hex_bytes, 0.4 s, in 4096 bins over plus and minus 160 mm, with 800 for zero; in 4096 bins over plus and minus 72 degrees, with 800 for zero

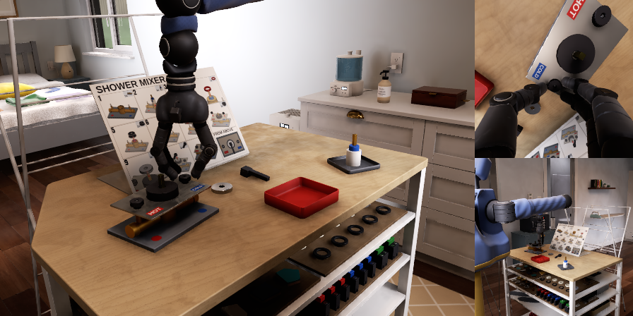R -127 319 845, -3 100 1, -99 -3 11, 25, tips 0 -24 177, 15 24 178, -15 23 178. Camera 420, -1 33 94, 100 4 0

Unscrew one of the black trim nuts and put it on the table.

80D80087C7FB7FD8DED61800800800800800800800800800
